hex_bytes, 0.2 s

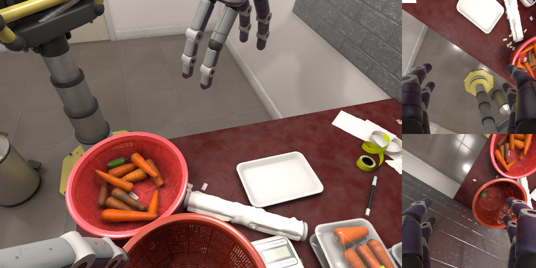R -144 306 -35, 0 100 0, 66 0 75, 202, tips 30 -117 235, 29 116 235, -29 116 235, -29 -116 235. L 79 341 560, 0 100 0, -66 0 -75, 202, tips 29 117 235, 29 -117 234, -29 -117 234, -29 117 234. Camera 1353, 2 76 65, 100 -3 0

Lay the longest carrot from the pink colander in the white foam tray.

80080080080080080000080080080080080080080080080080080080080680B7FA8008008000008007AD8008008538008008538008007AD800
